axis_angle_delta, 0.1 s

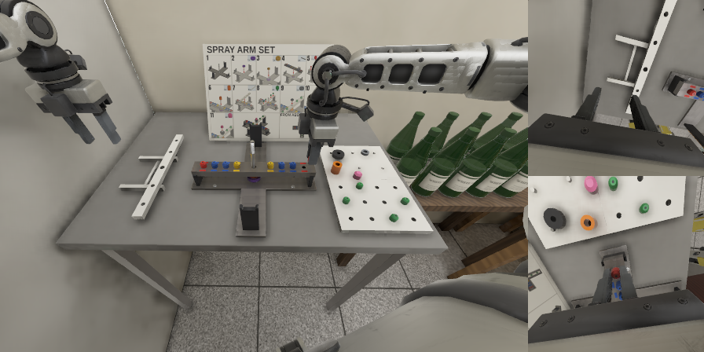R 434 -274 85, -1 0 -100, -94 35 1, 15. L 599 195 148, 0 0 -100, -35 -94 0, 52. Base. Head -20 46. Camera 116 -27 418, 65 -24 -72, -34 -94 0

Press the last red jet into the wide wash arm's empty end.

right position: 0.6 1.2 0.1; rotation: 0.76 -0.63 0.13 0.4; gripper: 0.0
left position: 0.0 0.0 0.0
